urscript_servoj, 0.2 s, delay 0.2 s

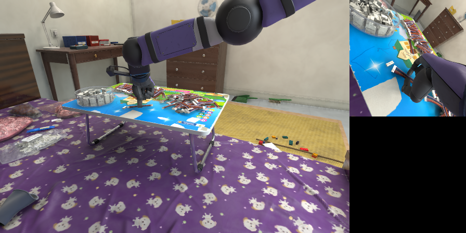R joints -6 51 31 60 -54 9, 653 -95 225, -5 5 -100, 46 -88 -6, 0, tips 17 36 104, 19 58 104, 7 33 70, -8 29 64, -17 31 56. Torso joints 132. Base. Camera 251 506 494, 37 -84 -40, -92 -40 -1
servoj([-0.0964, 0.8931, 0.5469, 1.0528, -0.9345, 0.1596])
rq_move(255)
set_thumb([0.017, 0.036, 0.104])
set_index([0.019, 0.058, 0.104])
set_middle([0.007, 0.033, 0.070])
set_ring([-0.008, 0.029, 0.064])
set_little([-0.017, 0.031, 0.056])
set_torso([0.132])
set_base([0.000, 0.000, 0.0000])

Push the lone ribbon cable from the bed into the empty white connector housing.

servoj([-0.0975, 0.8930, 0.5524, 1.0613, -0.9378, 0.1497])
rq_move(254)
set_thumb([0.017, 0.041, 0.101])
set_index([0.021, 0.051, 0.100])
set_middle([0.007, 0.032, 0.070])
set_ring([-0.008, 0.029, 0.063])
set_little([-0.016, 0.030, 0.057])
set_base([0.000, 0.000, -0.0001])
